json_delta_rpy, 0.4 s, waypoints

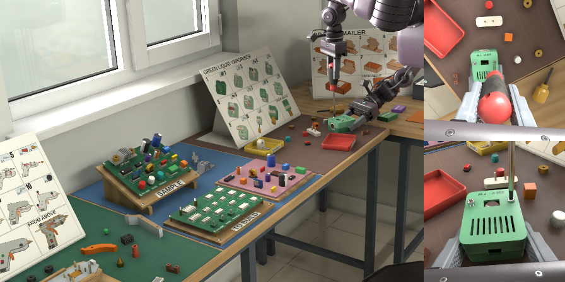R 454 -67 757, 20 87 -45, 97 -23 -1, 66. L 486 -38 948, 0 -1 -100, 93 -37 0, 33. Base. Camera -827 1508 1478, 75 -56 -36, -62 -78 -6

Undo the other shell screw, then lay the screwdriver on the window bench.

{"right": {"position": {"x": 0.0, "y": -0.2, "z": 0.2}, "grip": 0.51}, "left": {"position": {"x": -4.6, "y": -0.3, "z": -1.7}, "rotation": {"roll": 0.7, "pitch": 0.6, "yaw": 49.4}, "grip": 0.21}, "base": {"forward": -0.1, "left": 0.1, "turn_left": 0.0}}
